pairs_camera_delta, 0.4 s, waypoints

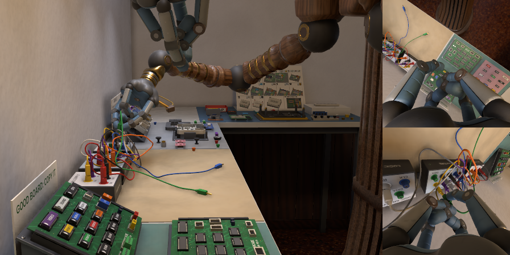R -216 -5 1372, -39 78 -50, -35 -62 -70, 0, tips 0 20 150, 13 1 176, 0 -24 106, -13 0 176. L -13 -127 802, 21 86 47, 97 -11 -22, 0, tips 0 -20 150, 20 0 179, 0 24 107, -20 0 179. Base. Camera 383, 0 -98 -18

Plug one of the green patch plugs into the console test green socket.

R: position x=-3 y=+30 z=+0 rotation rx=-0.9 ry=-0.2 rz=+0.6 thumb thumb_x=+0 thumb_y=+5 thumb_z=-6 index index_x=-13 index_y=+0 index_z=-8 middle middle_x=+0 middle_y=-1 middle_z=+7 ring ring_x=+14 ring_y=+0 ring_z=-9 | L: position x=+0 y=+0 z=+0 thumb thumb_x=+0 thumb_y=-6 thumb_z=-9 index index_x=+0 index_y=+0 index_z=+0 middle middle_x=+0 middle_y=+2 middle_z=+7 ring ring_x=+0 ring_y=+0 ring_z=-1 | base forward=+0 left=+0 turn_left=+0.0
